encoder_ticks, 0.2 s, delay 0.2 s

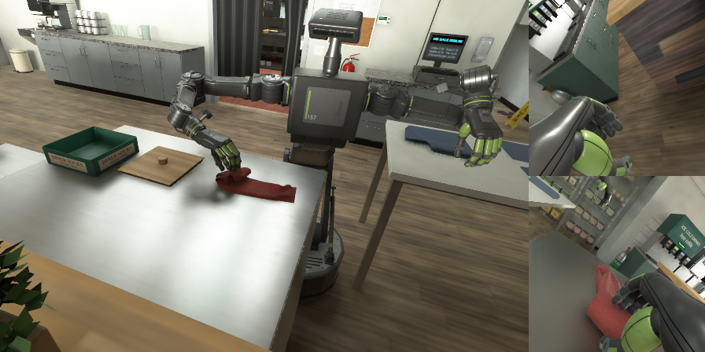R joints 76 86 -81 101 147 -56 -75, 419 -306 42, 15 40 -90, 33 84 43, 48, tips 15 15 124, 21 78 126, 4 78 125, -13 78 122, -27 81 110. L joints 70 78 -34 120 76 -98 43, 412 374 163, 0 1 -100, -99 -16 0, 36, tips 15 -21 125, 21 -73 125, 4 -72 125, -12 -73 121, -28 -75 109. Torso joints 318. Base. Camera 1179 -125 491, -85 -7 -52, -13 99 7
2910,3025,1130,3198,3724,1412,1193,48,15,15,124,21,78,126,4,78,125,-13,78,122,-27,81,110,2841,2931,1660,3408,2911,933,2533,36,15,-21,125,21,-73,125,4,-72,125,-12,-73,121,-28,-75,109,318,0,0,2048

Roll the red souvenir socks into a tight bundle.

2887,3002,1122,3189,3739,1423,1154,8,15,35,124,21,56,126,4,56,125,-13,57,122,-27,60,109,2841,2931,1660,3408,2911,933,2533,36,15,-21,125,21,-74,125,4,-72,125,-12,-73,121,-28,-75,109,318,0,0,2048
